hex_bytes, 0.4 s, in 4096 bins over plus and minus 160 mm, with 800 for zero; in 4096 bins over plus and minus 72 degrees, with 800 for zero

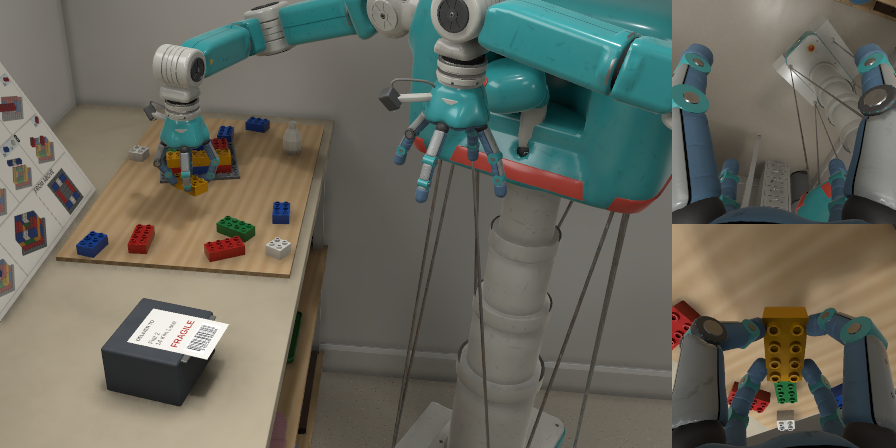R -247 660 1245, 0 100 0, 99 0 13, 40, tips 0 -26 122, 29 0 122, 0 28 122, -27 0 122. L 163 451 892, 0 100 0, -83 0 56, 126, tips 0 73 123, 73 0 123, 0 -73 123, -73 0 123. Base. Camera 1541, 2 51 86, 100 -4 0

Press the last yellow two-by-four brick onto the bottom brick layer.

CAC8EE6CA8037FB5D1CC6800800800800800800800800800800800800800800800800800800000800800800800800800800800800800800800800800800
